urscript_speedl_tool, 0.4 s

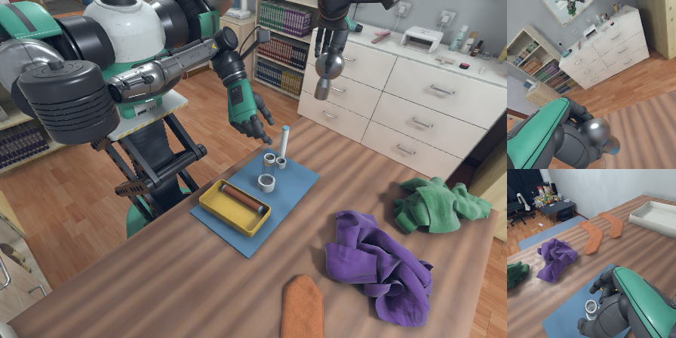R 56 377 515, 61 78 11, -11 22 -97, 29, tips 15 16 124, 15 77 126, 6 43 74, -10 40 66, -21 39 60. L 210 266 655, 0 100 0, -44 0 -90, 26, tips 14 -24 124, 21 -65 126, 4 -65 126, -13 -65 122, -28 -60 109. Base. Camera 579, 3 71 71, 100 -4 0

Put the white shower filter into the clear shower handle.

speedl(in_tool([-0.020, -0.149, 0.054, 0.04, 0.61, -0.35]), a=5) # right
rq_move(178) # right
set_thumb([0.000, 0.000, 0.000]) # right
set_index([0.000, 0.000, 0.000]) # right
set_middle([0.000, 0.000, 0.000]) # right
set_ring([0.000, 0.000, 0.000]) # right
set_little([0.000, 0.000, 0.000]) # right
speedl(in_tool([0.000, 0.000, 0.000, 0.00, 0.00, 0.00]), a=5) # left
rq_move(228) # left
set_thumb([0.000, 0.000, 0.000]) # left
set_index([0.000, 0.000, 0.000]) # left
set_middle([0.000, 0.000, 0.000]) # left
set_ring([0.000, 0.000, 0.000]) # left
set_little([0.000, 0.000, 0.000]) # left
set_base([0.000, 0.000, 0.000])
